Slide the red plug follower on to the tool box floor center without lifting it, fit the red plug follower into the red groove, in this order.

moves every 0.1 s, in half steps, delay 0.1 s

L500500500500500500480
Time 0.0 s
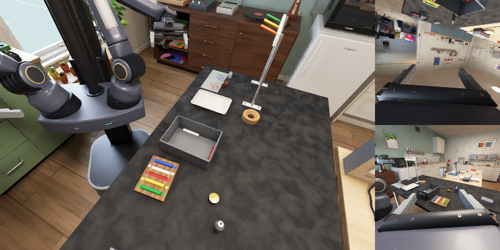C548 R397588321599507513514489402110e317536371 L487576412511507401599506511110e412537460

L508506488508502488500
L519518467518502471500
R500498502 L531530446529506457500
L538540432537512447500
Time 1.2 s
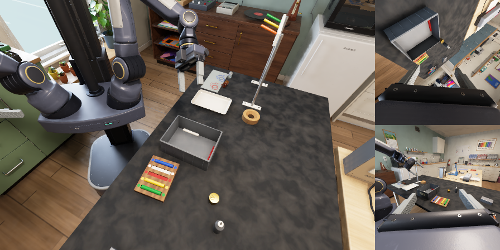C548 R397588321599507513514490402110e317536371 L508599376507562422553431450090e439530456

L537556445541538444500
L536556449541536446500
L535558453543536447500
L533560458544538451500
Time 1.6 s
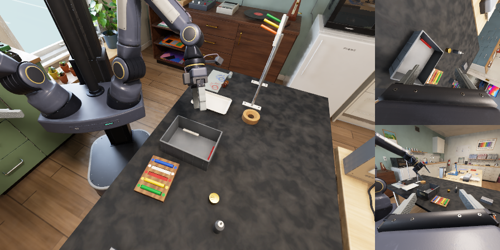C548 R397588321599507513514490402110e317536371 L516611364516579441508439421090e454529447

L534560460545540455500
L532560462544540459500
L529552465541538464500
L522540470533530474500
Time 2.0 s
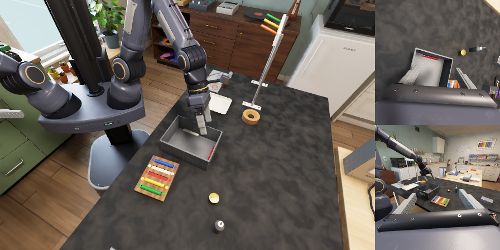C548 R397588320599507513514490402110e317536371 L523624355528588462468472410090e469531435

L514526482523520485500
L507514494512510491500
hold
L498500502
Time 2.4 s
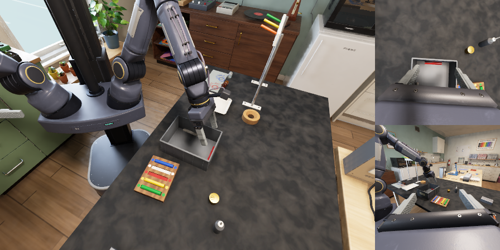C548 R397588320599507513514490402110e317536371 L526629351533590471454488412090e477534428

hold
hold
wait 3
L499498504
L499496504
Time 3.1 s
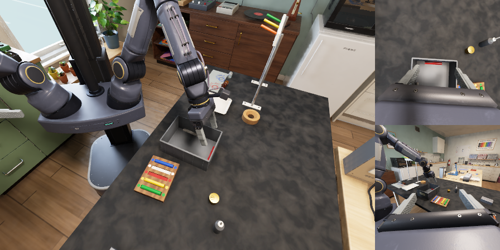C548 R397588321599507513514490402110e317536371 L526629351533590471454488412090e477534428

hold
hold
hold
L500516502506500507500
L504536501513500513500
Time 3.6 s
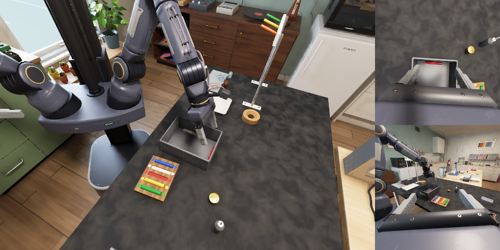C548 R397588321599507513514490402110e317536371 L526629352533590471455488412090e477534428

L506554499519500518500
L508560498521500520500
L508566498523500521500
L508566498521498522500
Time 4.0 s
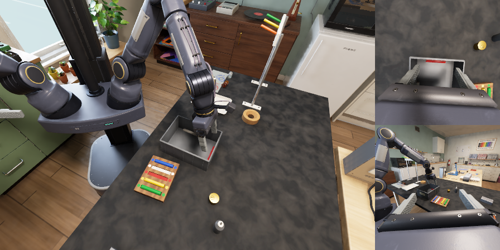C548 R397588320599507513514490402110e317536371 L527639351522596482456494411090e486539420

L508562498519498518500
L506552499513500511500
L502542500506500507500
L500530500
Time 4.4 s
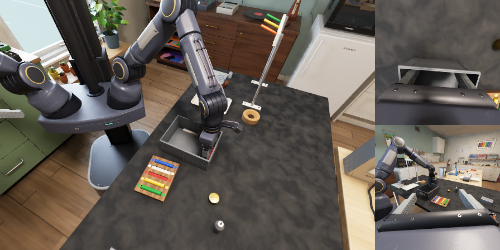C548 R397588321599507513514490402110e317536371 L529652351509600496457500410090e496548410

L500516502
hold
hold
L498498502500500500481
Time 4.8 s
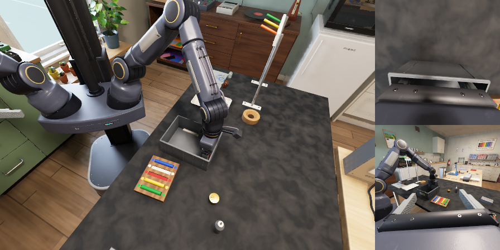C548 R397588321599507513514490402110e317536371 L529657350507600496457500410090e497551408

hold
L498498500
hold
hold
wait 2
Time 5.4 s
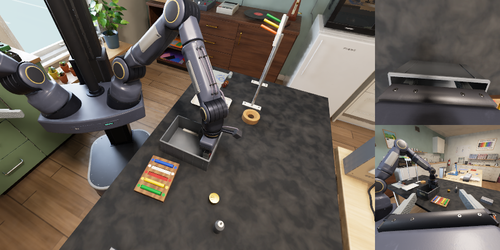C548 R397588321599507513514490402110e317536371 L529657350507600496457500410074e497551408

hold
L489500507500500500495
L476500512
L461500519
L453500521e487484515
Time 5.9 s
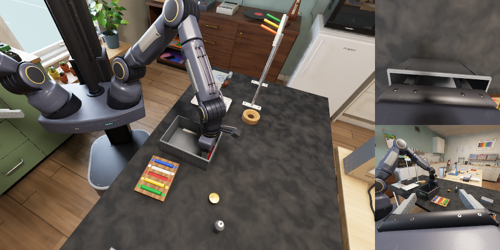C548 R397588321599507513514490402110e317536371 L527657351507600496457500410074e496549409

L450500524
L450500526
L450500524
L452500523
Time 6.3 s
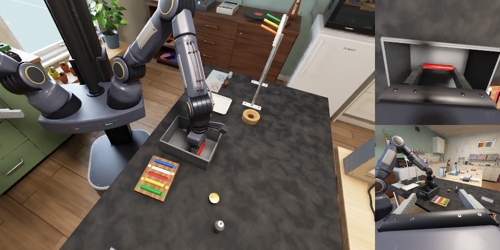C548 R397588321599507513514490402110e317536371 L517657356508600497457500410074e493546412

L460500521
L471498515500500500512
L484498510
hold
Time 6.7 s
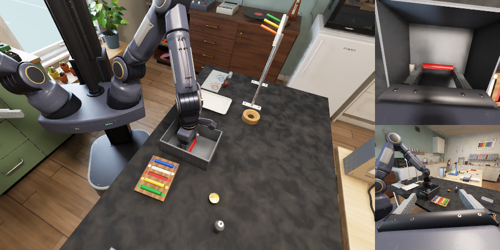C548 R397588321599507513514490402110e317536371 L508657360508600497457500410074e489542414

hold
hold
L498500500
hold
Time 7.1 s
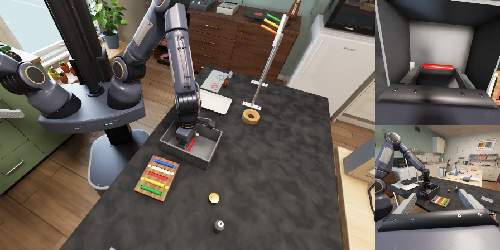C548 R397588321599507513514490402110e317536371 L508657360507600497457500410086e489542414

hold
hold
L500494502
L500492500500500500484
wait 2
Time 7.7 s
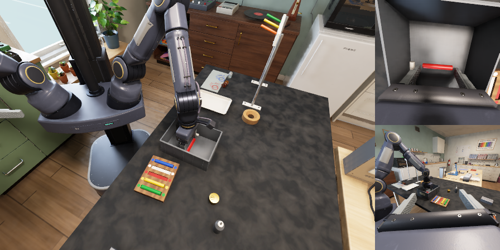C548 R397588321599507513514490402110e317536371 L508657360507600497457500410086e489542415

hold
hold
hold
L500494502
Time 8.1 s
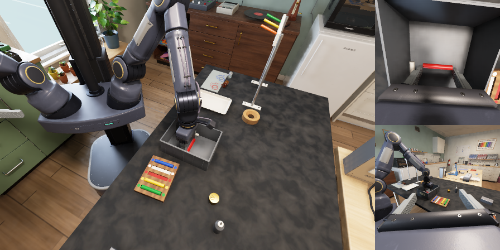C548 R397588321599507513514490402110e317536371 L508657360507600497457500410074e489542415

L500478502498492500494
L498456500498480500500
L495430497496460501500
L494412493494444501500
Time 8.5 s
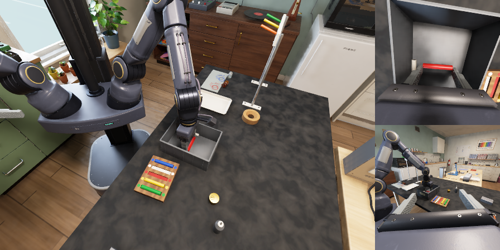C548 R397588321599507513514490402110e317536371 L508652360507600496463499407074e487540417

L486408485491436506500
L475416471488434511500
L461434453485434514500
L450456442481438517500
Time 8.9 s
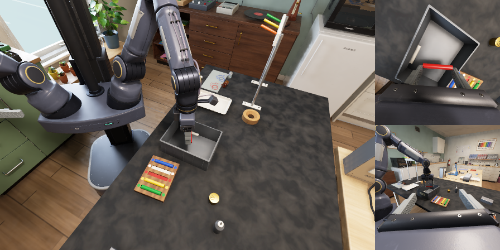C548 R397588321599507513514490402110e317536371 L505634356505600493508493401074e479535423

L444474433482438519500
L441486431482438520500
L441494431483438522500
L441500429483438526500
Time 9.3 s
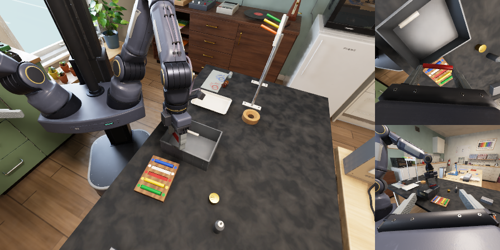C548 R397588320599507513514490402110e317536371 L494627342499598482552485416074e478534421

L444506433486440528500
L445516437488442527500e512512464
L456536450488450527500
L472554465489462523500
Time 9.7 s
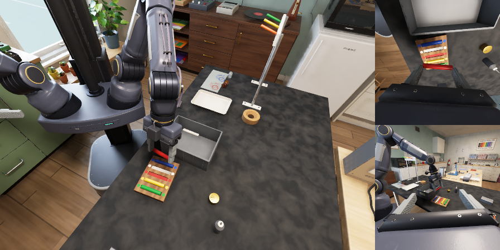C548 R397588320599507513514490402110e317536371 L482629327491595469586492449074e480536414

L486556483491476514500
L495546497
L498526502
hold
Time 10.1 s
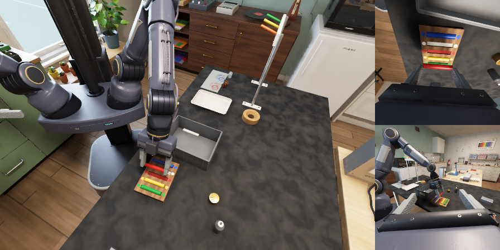C548 R397588320599507513514490402110e317536371 L478640322487591461594499466074e483539408

L500500502
hold
hold
L502516502500500502500
L504532499
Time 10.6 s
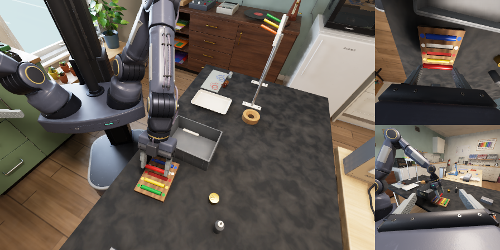C548 R397588321599507513514490402110e317536371 L478641322487591461594499466074e483540407

L504540499
L502536500
L500532502
L498526502
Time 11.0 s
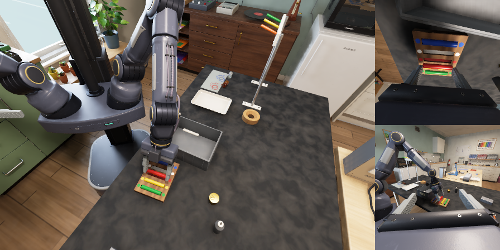C548 R397588320599507513514490402110e317536371 L479650322486591462594500466074e485543403

L500520502
L500514502
hold
L498500502
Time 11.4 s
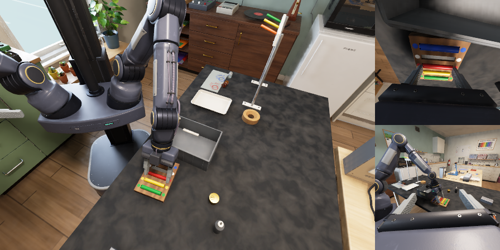C548 R397588321599507513514490402110e317536371 L479654322486591462594500466074e487545400

hold
hold
hold
L498500502500500500510
L500498502500500500508
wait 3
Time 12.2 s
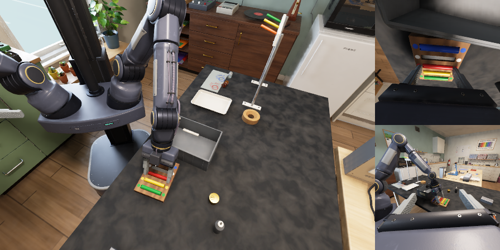C548 R397588321599507513514490402110e317536371 L479654322486591462594500466082e487545400

hold
L498498500500500500504
hold
hold
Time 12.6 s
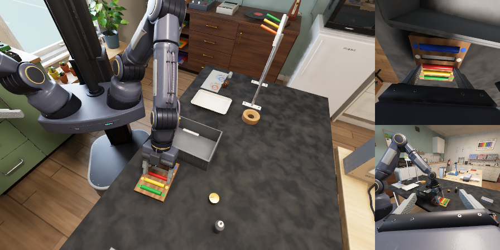C548 R397588321599507513514490402110e317536371 L479654322486591462594500466082e487545400

hold
L500488502
L500466502498500498500
L498444502489498496500
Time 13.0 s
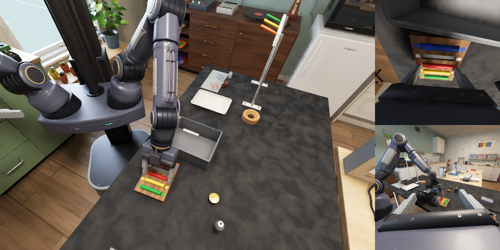C548 R397588320599507513514490402110e317536371 L479652322486591462594500466086e486545400

L497432503478496493500
L497430505469496491500
L497426507465496489500
L500428508467496489500
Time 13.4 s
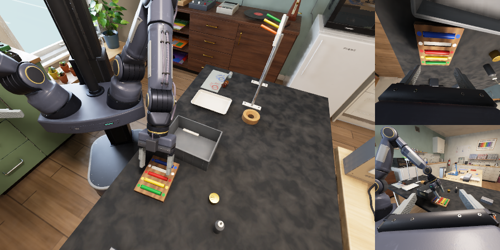C548 R397588321599507513514490402110e317536371 L479638322492584446595489469086e482538411

L498428509467494489500
L495434507469496491500
L497440507472496492500
L499460506482498494500
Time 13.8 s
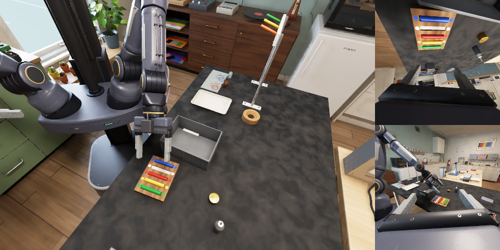C548 R397588321599507513514490402110e317536371 L478624324500570428594475477086e476533425

L499480504491498496500
hold
hold
hold
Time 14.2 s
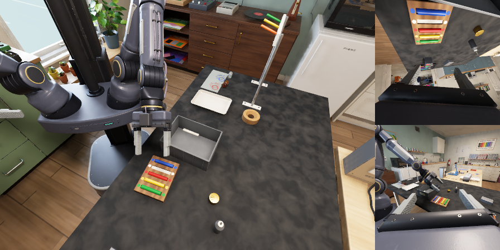C548 R397588320599507513514490402110e317536371 L478620324503565424594472480086e473532429

hold
hold
hold
hold
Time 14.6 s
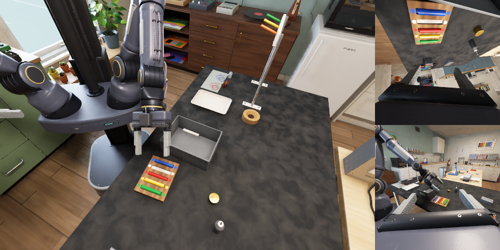C548 R397588321599507513514490402110e317536371 L478620324503565424594472480086e473532429

hold
hold
hold
hold
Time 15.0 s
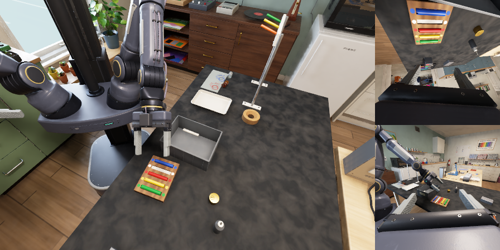C548 R397588321599507513514490402110e317536371 L478620324503565424594472480086e473532429

done
